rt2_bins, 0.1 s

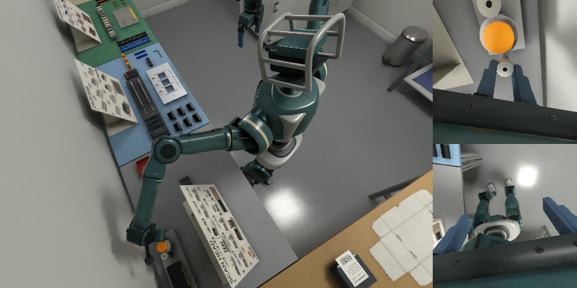R 324 -139 1352, 0 0 -100, 0 -100 0, 110. L 109 737 1029, 0 0 -100, 73 69 0, 24. Base. Camera -145 578 2004, 32 -31 -90, -75 -66 -5

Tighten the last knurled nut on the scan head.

0 128 128 128 128 128 128 0 128 128 128 128 128 128 210 128 128 128
